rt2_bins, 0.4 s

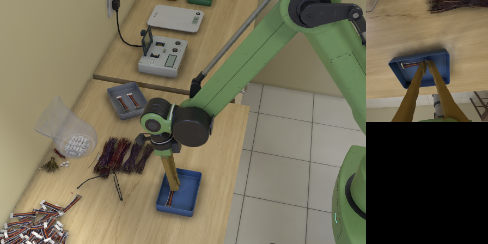R 622 27 23, -23 6 -97, 2 -100 -7, 3. Camera 427 957 1189, 14 -71 -69, -97 -22 3

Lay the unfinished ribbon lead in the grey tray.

0 129 126 148 128 128 128 255
